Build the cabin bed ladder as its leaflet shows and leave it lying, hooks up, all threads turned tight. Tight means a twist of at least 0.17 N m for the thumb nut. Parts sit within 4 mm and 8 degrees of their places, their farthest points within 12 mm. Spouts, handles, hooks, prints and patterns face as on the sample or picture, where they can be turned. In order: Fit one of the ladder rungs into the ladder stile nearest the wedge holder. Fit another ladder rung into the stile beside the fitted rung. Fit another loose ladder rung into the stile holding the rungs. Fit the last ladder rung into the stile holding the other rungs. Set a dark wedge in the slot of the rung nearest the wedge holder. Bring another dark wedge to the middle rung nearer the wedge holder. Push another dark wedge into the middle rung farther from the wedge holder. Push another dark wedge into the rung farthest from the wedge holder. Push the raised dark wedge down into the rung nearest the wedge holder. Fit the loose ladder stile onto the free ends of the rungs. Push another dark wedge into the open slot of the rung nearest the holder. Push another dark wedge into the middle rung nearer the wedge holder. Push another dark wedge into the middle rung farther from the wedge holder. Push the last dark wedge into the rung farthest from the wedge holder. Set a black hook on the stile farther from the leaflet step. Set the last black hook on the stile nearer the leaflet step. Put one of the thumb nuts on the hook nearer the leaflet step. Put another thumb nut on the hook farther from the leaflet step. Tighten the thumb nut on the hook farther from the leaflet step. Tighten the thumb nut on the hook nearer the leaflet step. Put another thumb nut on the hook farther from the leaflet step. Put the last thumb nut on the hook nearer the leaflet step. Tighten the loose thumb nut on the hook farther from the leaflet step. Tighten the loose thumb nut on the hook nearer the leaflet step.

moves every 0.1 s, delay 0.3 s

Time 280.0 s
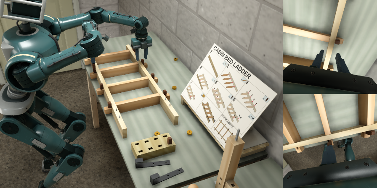C537 R433713600501600500533500406000e447649527 L499717613501600499594500534039e435667654

R500506500
R500511500
R500513500
R500516499
R500522499499500501500
R500527499
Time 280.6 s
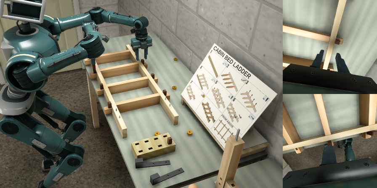C537 R433715600501600501533501406000e448650527 L499717613501600499594500534039e435667654

R501529499
R500529498
R499529498
R499528499
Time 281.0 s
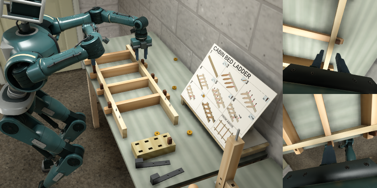C537 R433717600501600501533501406000e448652527 L499717613501600499594499534039e435667654

R499523499
hold
hold
hold
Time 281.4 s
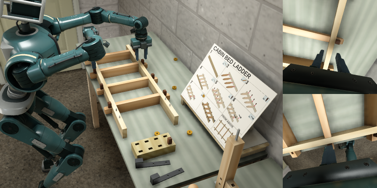C537 R433723600501600501533501406000e449654528 L499717613501600499594499534039e435667654

hold
R499508499
R499497499499500501531e498494500
R499487499
R500480500
R500487500
hold
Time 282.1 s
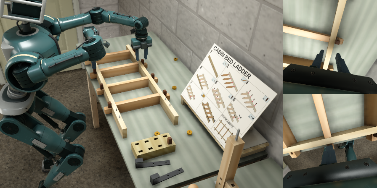C537 R433722600500600500533500406003e448654528 L499717613501600499594500534039e435667654

hold
hold
B502501505
B510505518
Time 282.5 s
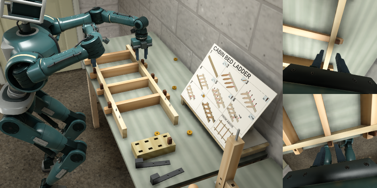C537 R433717600500600500533500406031e448651527 L499717613501600499594500534039e435667654

B519510536
B527515550
B531517558
B530517558
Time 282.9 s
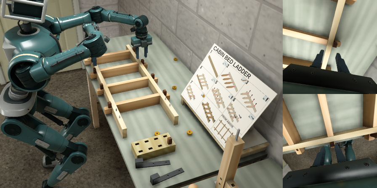C537 R434717604500600501537500407031e450651530 L500716620501600499593499537039e435667656

B525514549
B518509534
B508504517
hold
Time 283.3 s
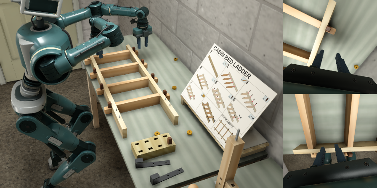C537 R438717626500600500552500415031e467651555 L501717653501600499585500553039e430667677

hold
hold
hold
hold
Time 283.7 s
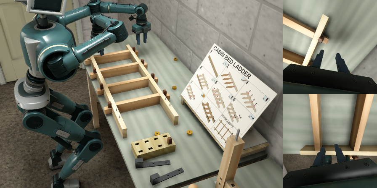C537 R438717631500600500556500417031e472651565 L499717662501600499583500556039e427667685

hold
R506499489
R513498477500501500500
R520498465500502500500
R524499457
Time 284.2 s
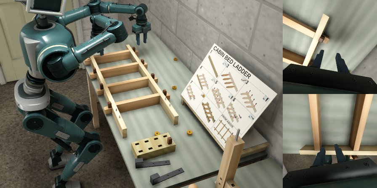C537 R438717631500600500556500417031e471651565 L500717661501600499583500556039e427667684

R526499453499502500500e512498448
R526499452499502500500e508499446
R526500452499502500500e505502445
R526500453500502500500e501505444
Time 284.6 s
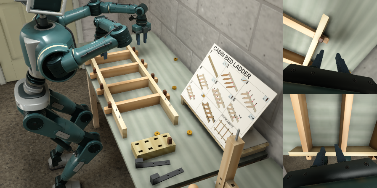C537 R446716617500600501554500416031e477651549 L500717661501600499583500556039e427667684

R526499453500502500500e496506445
R526500452499502500500e492508445
R526500453499502500500e488509446
R526499453e484511448
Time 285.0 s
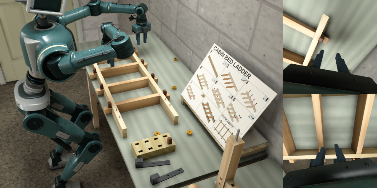C537 R458716596500600501552500414031e480652524 L500717661501600499583500556039e427667684

R526499452499502500500e480512450
R526500452e477512453
R526500453500502500500
R526500453
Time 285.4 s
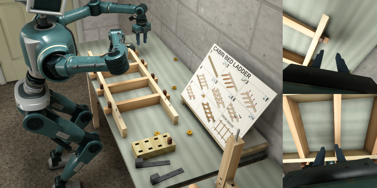C537 R470716574500600500549500413031e474656500 L500717661501600499583500556039e427667684

R526500452499502500500
R526499453499502499500
R526499453499502499500
R526500453499502500500
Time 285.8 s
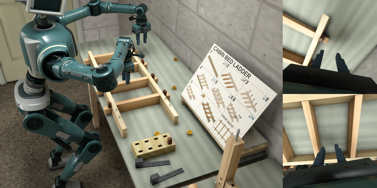C537 R481716553500600501547501412031e463662480 L500717661501600499583500556039e427667684

R526500453500502500500
R526500453500502500500
R527499452499502499500
R526499453499502499500
